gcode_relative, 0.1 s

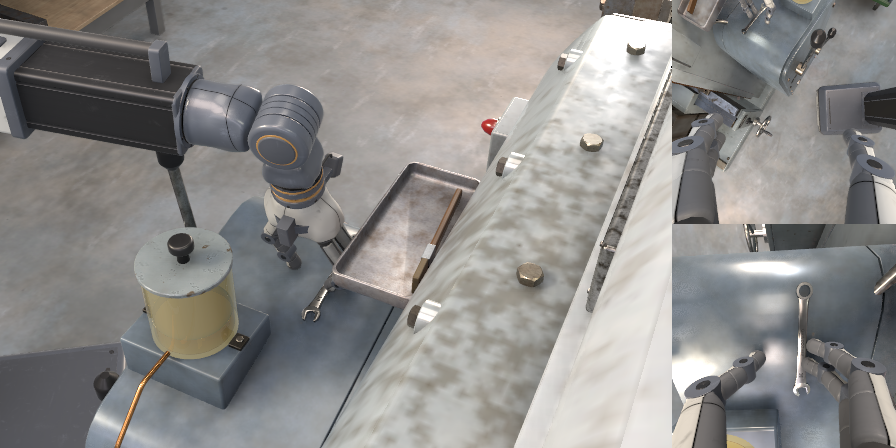R 607 -356 965, 11 16 -98, 82 -57 0, 42, tips 0 -29 146, 12 33 147, -12 27 148. L 519 -11 1219, 9 -29 -95, -99 11 -13, 126, tips 0 75 145, 12 -74 147, -12 -74 147. Camera 530 -1096 1693, 10 74 -66, 99 -15 -1

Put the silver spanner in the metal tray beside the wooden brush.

T1 G91 G1 X0.0 Y0.0 Z0.0 A0.0 B0.0 C0.0 S35.3
T1 M100 (thumb) 0.0 -6.6 -1.0
T1 M100 (index) 0.0 -6.4 -1.0
T1 M100 (middle) 0.0 -5.3 -0.6
